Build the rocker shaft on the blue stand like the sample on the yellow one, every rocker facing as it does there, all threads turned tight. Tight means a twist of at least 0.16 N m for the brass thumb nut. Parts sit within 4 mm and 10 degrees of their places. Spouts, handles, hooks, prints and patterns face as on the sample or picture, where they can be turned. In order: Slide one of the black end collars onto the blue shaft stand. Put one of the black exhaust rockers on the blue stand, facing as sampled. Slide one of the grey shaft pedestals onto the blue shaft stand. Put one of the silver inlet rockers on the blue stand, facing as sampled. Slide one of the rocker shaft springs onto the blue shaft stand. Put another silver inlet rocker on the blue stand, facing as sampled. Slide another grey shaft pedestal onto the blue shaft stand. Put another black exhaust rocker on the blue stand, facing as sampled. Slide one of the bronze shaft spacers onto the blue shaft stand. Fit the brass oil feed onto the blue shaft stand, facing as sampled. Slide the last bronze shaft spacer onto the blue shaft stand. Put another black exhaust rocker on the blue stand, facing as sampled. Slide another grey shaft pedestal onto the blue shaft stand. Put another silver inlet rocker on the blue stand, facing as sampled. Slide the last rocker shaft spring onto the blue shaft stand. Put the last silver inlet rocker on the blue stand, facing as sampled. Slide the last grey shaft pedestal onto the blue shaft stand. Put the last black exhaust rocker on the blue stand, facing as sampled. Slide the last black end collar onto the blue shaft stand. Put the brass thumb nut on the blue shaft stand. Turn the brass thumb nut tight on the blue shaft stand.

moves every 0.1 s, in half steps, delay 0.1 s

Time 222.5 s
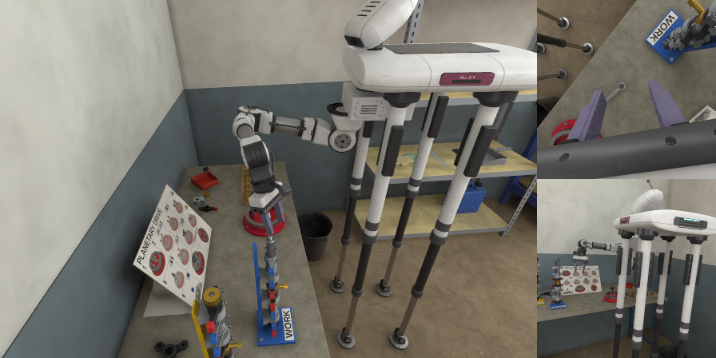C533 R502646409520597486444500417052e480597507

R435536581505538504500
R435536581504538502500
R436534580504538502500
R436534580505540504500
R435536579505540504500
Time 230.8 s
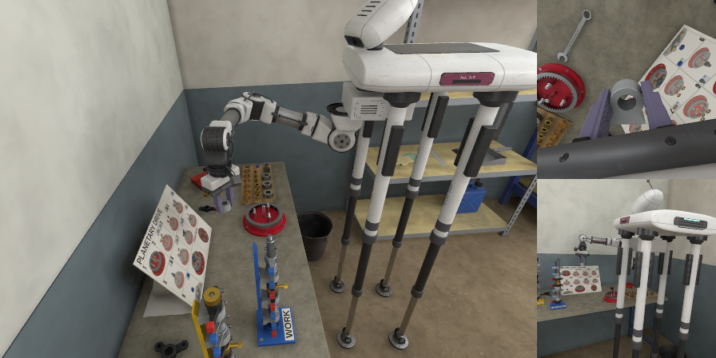C533 R467635416499600502444501417035e483585505

R542468426498462501500
R539466425498462501500
R539466425500462500500
R540468427500462500500
R540468427500462500500
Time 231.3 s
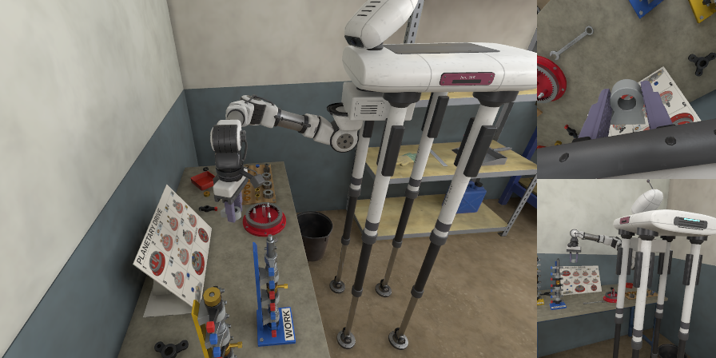C533 R477628399499600501472501404035e484583490

R540468427500462500500
R542468426500462500500
R541468424498462501500
R539466425498462501500
R538468431500464500500
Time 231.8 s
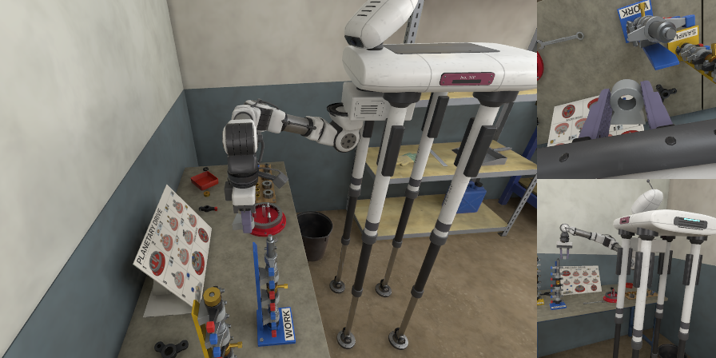C533 R487619379499600500506501400035e489581470

R534472437500466500500
R525480452500474500500
R516486469498484501500
R508492486
R502496496500498500500
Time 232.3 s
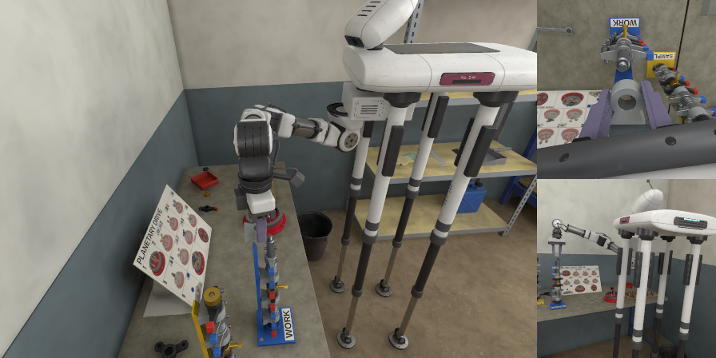C533 R494613367499600500529500404035e497580454

hold
hold
R511502503
R521504508
R530510510501502502500
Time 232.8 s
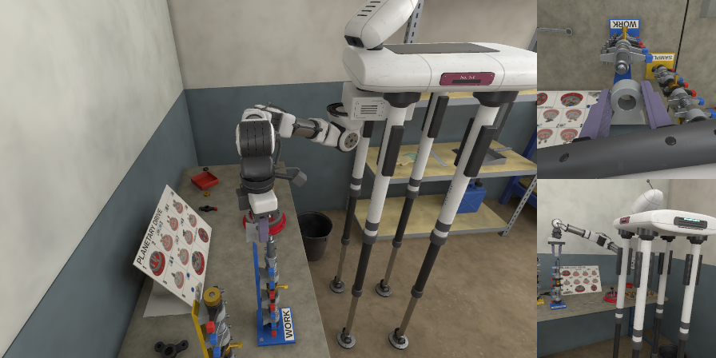C533 R496613367499600500530501404035e497580454

R528518511
R520522506
R508524502
R501524502
R498528501
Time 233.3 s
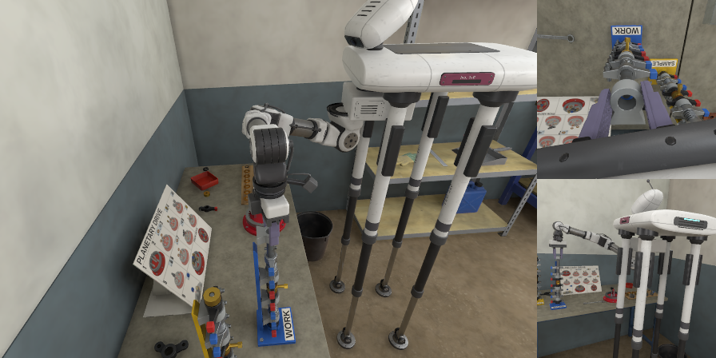C533 R501619369498600501529501404035e495581456

R498536501
R500546500
R500546500
R500540500
R500528500
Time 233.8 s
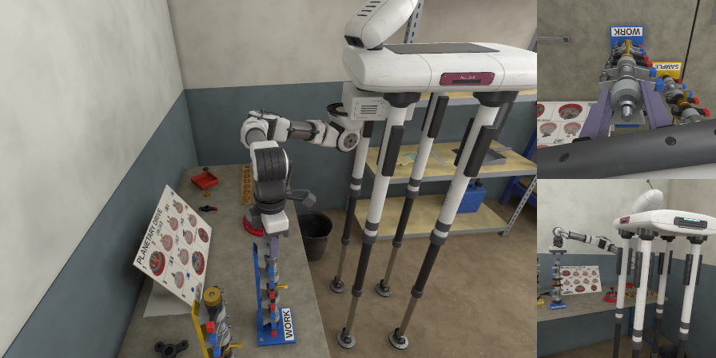C533 R500630369498600501529501404035e492586457

R500516500500500500516
R500508500
R500502500
hold
hold
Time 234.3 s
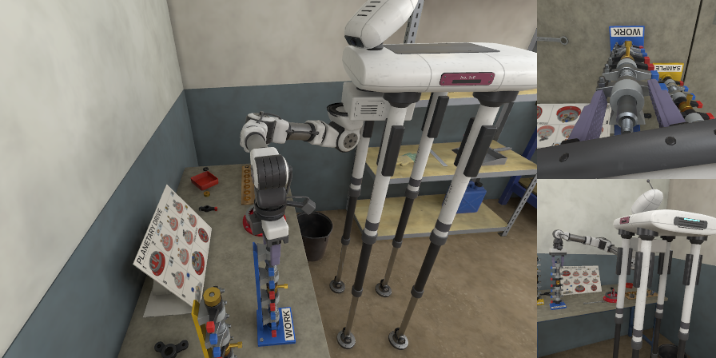C533 R500632369498600501529501404051e492587458

hold
R508498502
R520496506497500499500
R538492512
R552488520500502500500
R559488544502508499500
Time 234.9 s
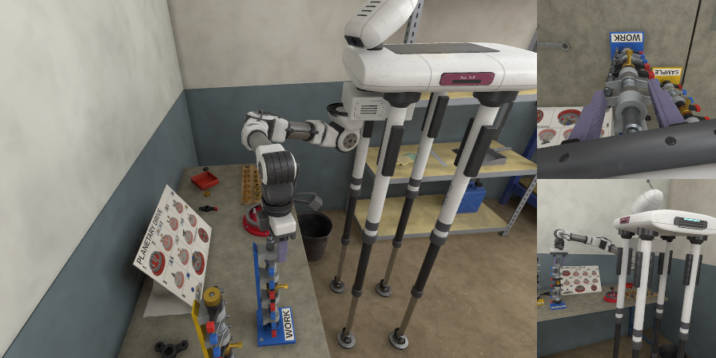C533 R506631371498600500529500404051e491587459

R554492570501514497540
R532500595501522497540
R507508608501528497540
R489514614501532497540
R479516613502532496540
